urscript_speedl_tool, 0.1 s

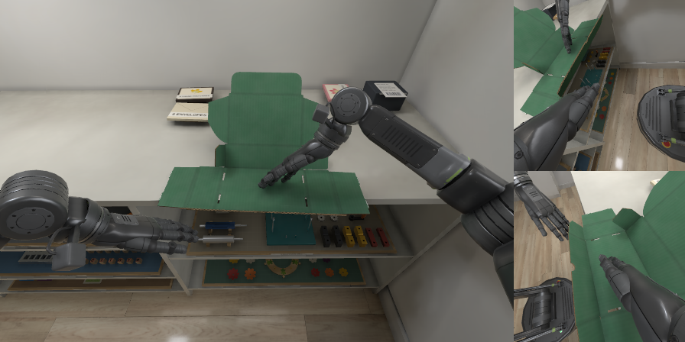R 93 406 319, -2 76 -66, -77 40 49, 30, tips 55 104 75, 27 144 97, 5 153 102, -17 145 97, -39 121 88. L -212 447 180, -3 96 -29, -74 -22 -63, 29, tips 56 -104 74, 27 -144 97, 5 -153 102, -18 -145 97, -40 -123 85. Base. Head 0 36. Camera 1274, 0 71 71, 100 0 0

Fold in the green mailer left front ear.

speedl(in_tool([0.000, 0.000, 0.000, 0.00, 0.00, 0.00]), a=5) # right
rq_move(176) # right
set_thumb([0.000, 0.000, 0.000]) # right
set_index([0.000, 0.000, 0.000]) # right
set_middle([0.000, 0.000, 0.000]) # right
set_ring([0.000, 0.000, 0.000]) # right
set_little([0.000, 0.000, 0.000]) # right
speedl(in_tool([-0.097, -0.023, -0.095, -0.12, -0.01, 0.21]), a=5) # left
rq_move(178) # left
set_thumb([0.000, 0.000, 0.000]) # left
set_index([0.000, 0.000, 0.000]) # left
set_middle([0.000, 0.000, 0.000]) # left
set_ring([0.000, 0.000, 0.000]) # left
set_little([0.000, 0.000, 0.000]) # left
set_base([0.000, 0.000, 0.00])
set_head([0.00, 0.00])
